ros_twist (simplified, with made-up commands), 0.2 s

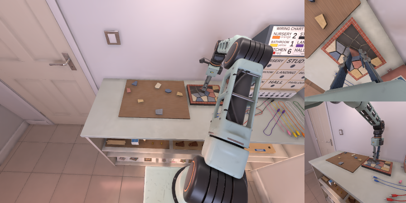R 644 -212 78, -2 1 -100, 90 -43 -2, 28. Base. Camera -4 137 707, 62 2 -78, 3 -100 0

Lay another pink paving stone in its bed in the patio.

twist: {linear: {x: 0.000, y: -0.005, z: -0.024}, angular: {x: -0.02, y: -0.02, z: 0.00}}
gripper: {position: 0.024}
cmd_vel: {linear: {x: 0.000, y: 0.000}, angular: {z: 0.00}}
